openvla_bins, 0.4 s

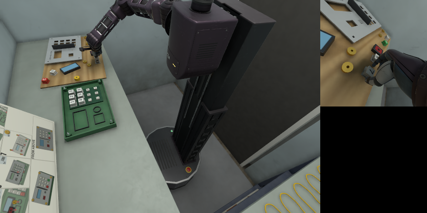R -422 -317 1026, -7 64 77, -40 -72 57, 21, tips 13 16 104, 13 63 105, 5 37 62, -8 34 56, -18 33 50. Base. Camera 1501, 7 -64 -77

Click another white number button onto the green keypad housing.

128 129 130 128 128 128 51 128 133 128 128 124 128 128 128 128 128 128 128 128 128 128 128 128 128
